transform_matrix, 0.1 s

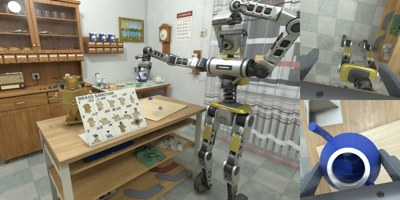R 436 -506 323, 29 3 -96, 13 -99 0, 100. L 308 147 528, 0 0 -100, 0 -100 0, 110. Base. Camera 1260 668 524, -58 -77 -27, -79 61 -1
right matrix: 0.948 0.131 0.289 0.436 0.127 -0.991 0.034 -0.506 0.291 0.005 -0.957 0.323; gripper: 0.100
left matrix: 1.000 0.000 0.000 0.308 0.000 -1.000 0.000 0.147 0.000 0.000 -1.000 0.528; gripper: 0.110
base: 0.000 0.000 0.000

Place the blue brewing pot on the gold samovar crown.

right matrix: 0.935 -0.207 0.287 0.426 -0.199 -0.978 -0.057 -0.514 0.293 -0.004 -0.956 0.352; gripper: 0.090
left matrix: 1.000 0.000 -0.001 0.307 0.000 -1.000 0.001 0.148 -0.001 -0.001 -1.000 0.528
